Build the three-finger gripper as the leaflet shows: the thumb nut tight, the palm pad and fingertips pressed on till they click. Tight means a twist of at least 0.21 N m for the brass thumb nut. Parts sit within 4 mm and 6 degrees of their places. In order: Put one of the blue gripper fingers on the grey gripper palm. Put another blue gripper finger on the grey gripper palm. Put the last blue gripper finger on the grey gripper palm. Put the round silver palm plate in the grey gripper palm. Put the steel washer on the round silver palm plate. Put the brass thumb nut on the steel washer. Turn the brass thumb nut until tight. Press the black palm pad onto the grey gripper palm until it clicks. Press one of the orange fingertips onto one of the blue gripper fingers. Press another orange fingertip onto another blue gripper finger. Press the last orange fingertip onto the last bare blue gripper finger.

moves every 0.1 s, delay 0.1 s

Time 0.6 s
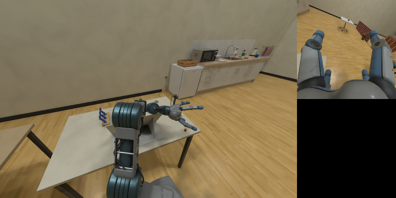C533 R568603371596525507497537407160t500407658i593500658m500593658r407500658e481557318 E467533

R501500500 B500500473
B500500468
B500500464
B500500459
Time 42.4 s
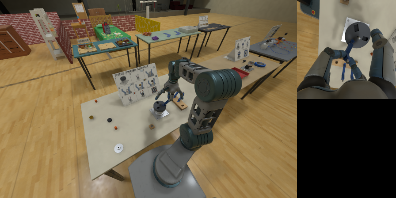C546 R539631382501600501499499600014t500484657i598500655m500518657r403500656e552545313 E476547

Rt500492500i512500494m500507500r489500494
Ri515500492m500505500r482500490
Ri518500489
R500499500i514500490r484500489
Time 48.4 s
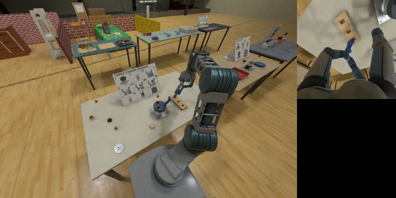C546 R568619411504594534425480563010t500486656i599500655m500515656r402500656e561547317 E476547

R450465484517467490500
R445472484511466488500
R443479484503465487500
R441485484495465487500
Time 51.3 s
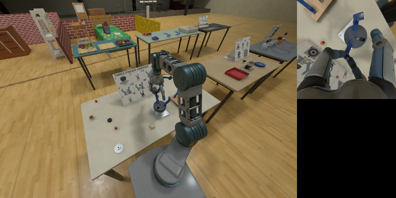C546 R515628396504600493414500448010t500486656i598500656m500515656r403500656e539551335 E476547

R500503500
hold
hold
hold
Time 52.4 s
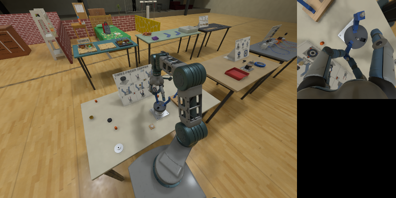C546 R515629396504600493414500448022t500480657i601500654m500520657r399500654e539552335 E476547

Rt500498501i517500488r483500488
R500494500i512500491r488500491
R500483500
R500472500t500499500i505500496m500501500r495500496
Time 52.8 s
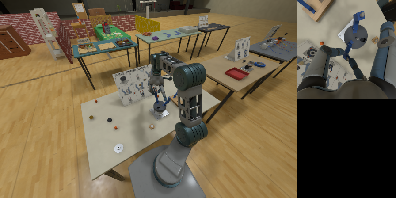C546 R515627396504600493414500448028t500476658i621500641m500523657r380500641e539551334 E476547

R500466500
R503464501504503501500m500501500
R507464503513508505500
R517468506521515508500
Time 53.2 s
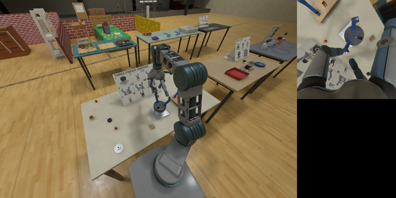C547 R515613396502600498413501451029t500475658i624500638m500524658r376500638e541548328 E476547

R529476511526522511500
R539486518527527512500
R546494522524531513500e530497461
R550502526518534514500
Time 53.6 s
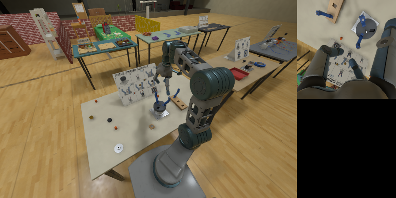C546 R528604403493594535401499483030t500475658i624500638m500524658r376500638e554545310 E476547

R553509528511536515500
R554517530502537514500
R553523530493538514500
R549529529486536512500
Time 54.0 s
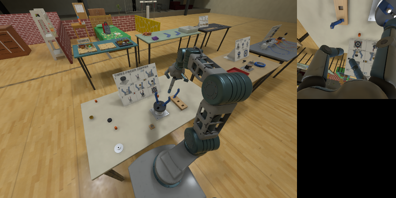C546 R550608416497588547408479534030t500475658i624500638m500524658r376500638e558547316 E476547

R543535527480534510500
R535541523476531507500
R526547518474526505500
R516545511478519503500
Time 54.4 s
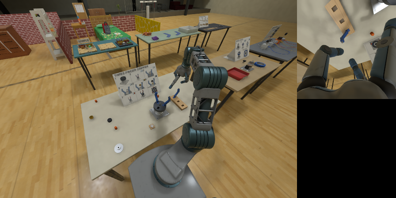C546 R567624425501598518439487578030t500475658i624500638m500524658r376500638e559559346 E476547

R507536505486511501500
R501522501494504500500
R499509500
hold
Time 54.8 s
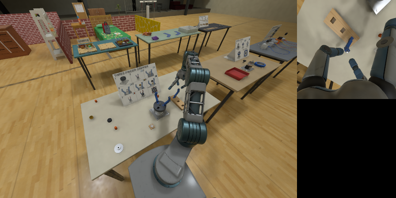C546 R570637426500600499451501587030t500475658i624500638m500524658r376500638e559567356 E476547

hold
hold
R499509499e502502498
R498517498501499500500e504503498
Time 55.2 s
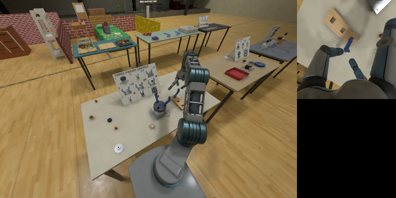C546 R570637427500600500450500587030t500475658i624500638m500524658r376500638e559567356 E476547

R499521499
R500520500
R500516500
R500511500
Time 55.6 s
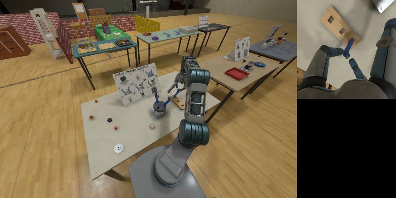C546 R570646426500600500450500586030t500475658i624500638m500524658r376500638e560569356 E476547

R500506500
R500503500
hold
hold
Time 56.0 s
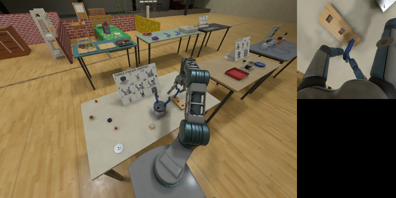C546 R570648426500600500450500586030t500475658i624500638m500524658r376500638e560569356 E476547

Rt500505500m500495500
hold
Rt500505500m500495500
Rt500505500m500495500
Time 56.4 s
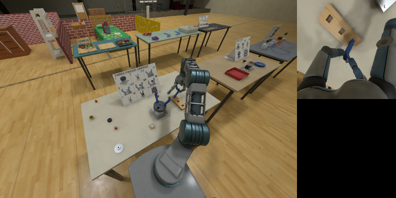C546 R570648426500600501450500586021t500480658i624500638m500520658r376500638e560569356 E476547

Rt500505500m500495500
Rt500505500m500495500
Rt500505500m500494500
Rt500503498m500495497
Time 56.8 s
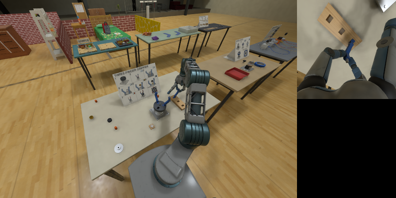C546 R570648426500600501450499586013t500485659i624500638m500516659r376500638e560569356 E476547

Rt500507495i497500503m500488493r505500504
Rt500511493i493500506m500482489r507500506
Ri493500506
R500497500t500511494i493500506m500482490r507500505
R500493500i493500505r507500505
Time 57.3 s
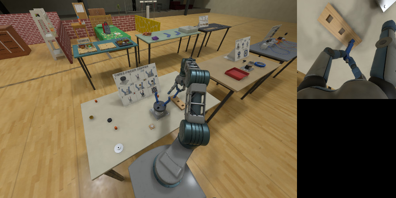C546 R570648426500600500450500586011t500485657i618500643m500515657r382500643e560569356 E476547

R499487500i493500505r507500505
R499481500i493500505r507500505
R500477500i493500505r507500505
R500477500i493500504r507500504
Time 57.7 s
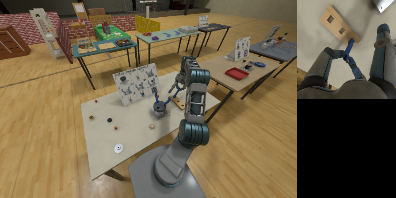C546 R570642426500600501450499586010t500485657i610500649m500515657r391500649e560567355 E476547

R500486500i496500502r507500504
R500495500
Ri496500502r506500503
Ri495500503
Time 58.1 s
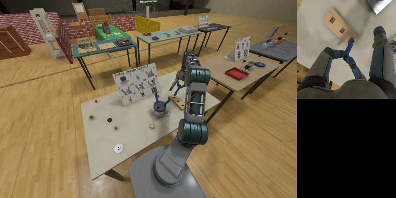C546 R570637426500600501450499586010t500485657i605500652m500515657r398500654e559567355 E476547

hold
R498493498503504500500
R496480494510512499500
R491470487516520501500
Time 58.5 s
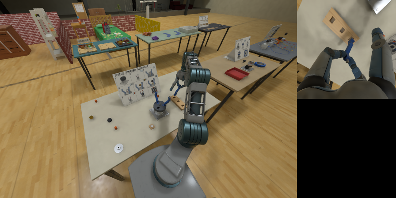C547 R569635426500600504454497589010t500485657i600500655m500515657r401500655e559563349 E476547

R484466480520527504500
R478469475521531508500
R474472471519533511500e500474432
R473476469516534515500
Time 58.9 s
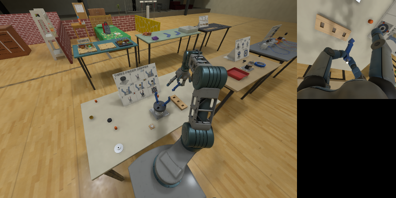C546 R562622418501595532493468595010t500485657i600500655m500515657r401500655e558549323 E476547

R473480468513534519500
R471483468509534521500
R471485468505534522500
R471486469501533523500
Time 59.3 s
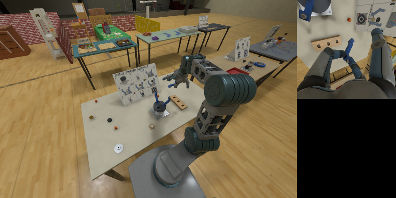C546 R550614405498587549548458577010t500486657i600500655m500515657r401500655e559544301 E476547

R471487469498533524500
R471488469494533524500
R470490469490532523500
R469491470487532520500
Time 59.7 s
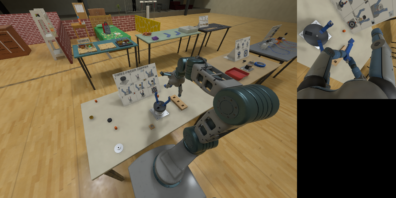C546 R538608392492587548589484543010t500486657i600500655m500515657r401500655e560545290 E476547

R469492470483533517500
R469493470480533514500
R469494471478533510500
R470496472476532504500
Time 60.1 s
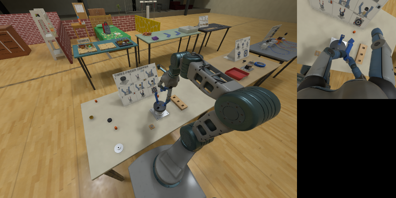C546 R525605379490595531599512496010t500486657i600500655m500515657r402500655e559545293 E476547

R472500474475531499500
R478506481478525496500
R487512489484516495500
R495523496491509496500
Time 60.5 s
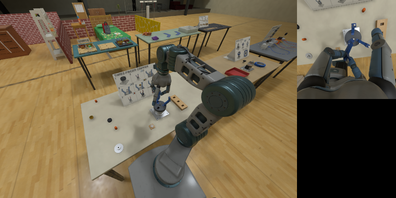C546 R515606368498600503589503455010t500486657i600500655m500515657r402500655e551544305 E476547

R498537499e498500512
R500540500
R501532499
R500519500
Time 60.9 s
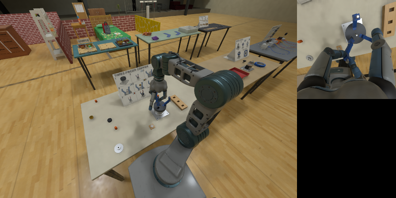C546 R514621368501600498587498450010t500486657i600500655m500515657r402500655e550544308 E476547

R500508500
R500501500500500500500
hold
hold
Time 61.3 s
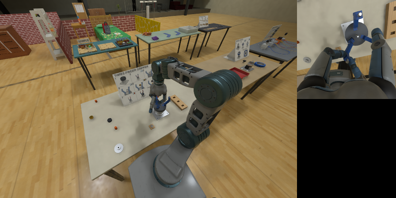C546 R514624367501600498587498450010t500486657i600500655m500515657r402500655e550544309 E476547

R501500500
R501502500500499500500t500510495m500481489r501500501
R501505500
R501505500500499500500
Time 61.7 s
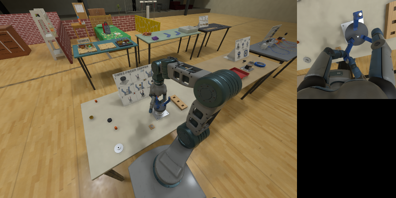C546 R514625367501600498587498451010t500485657i600500655m500515657r402500656e550544309 E476547

R500505500
R500504500
R500504500r499500499
R500504500
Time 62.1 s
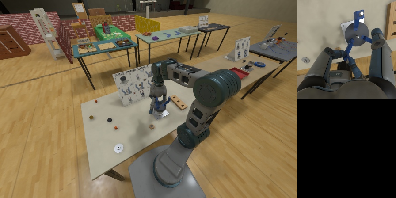C546 R515627367501600498587498451010t500485657i600500655m500515657r402500656e550544309 E476547

R500505500
R500506500r501500500
R500506500
R500506500
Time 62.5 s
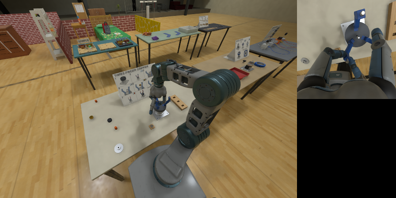C546 R515629368501600498587498451010t500485657i600500655m500515657r402500656e550544310 E476547

R500505500
R500503500
R500501500
hold
